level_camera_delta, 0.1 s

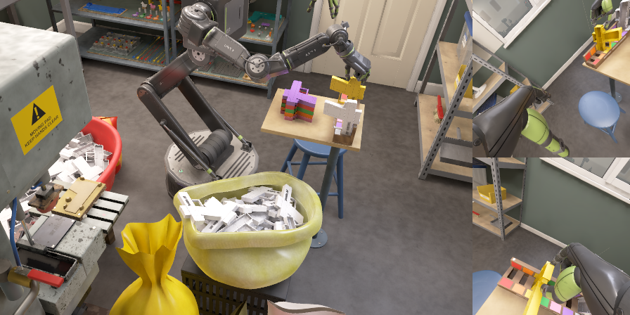R 496 797 1425, 7 97 25, 96 1 -28, 24, tips 15 20 124, 14 74 125, 6 45 62, -10 43 56, -22 42 51. L 416 714 1863, 0 100 0, -88 0 48, 96, tips 15 12 123, 21 -106 124, 4 -106 125, -13 -107 122, -28 -104 102. Base. Camera 975, 3 65 76, 100 -4 0

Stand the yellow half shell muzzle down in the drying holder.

R499504502498500500485t502525494i503475493m500499501r500500500l501499501 B500500500
